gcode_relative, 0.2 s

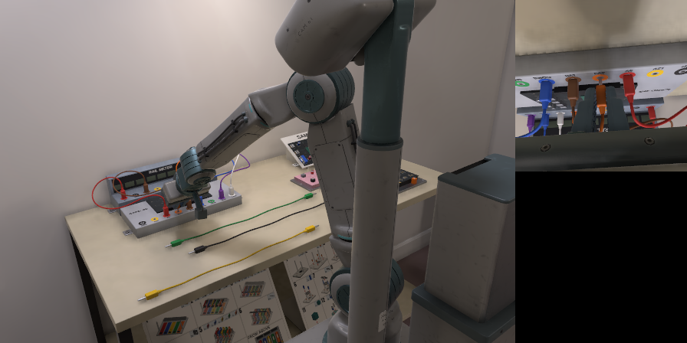R 582 165 64, 71 0 -71, 0 100 0, 11. Base. Camera -393 517 570, 78 -49 -39, -55 -84 -5

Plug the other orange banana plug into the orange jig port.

G91 G1 X1.8 Y-0.1 Z-11.3 A0.0 B0.0 C0.0 S0.0
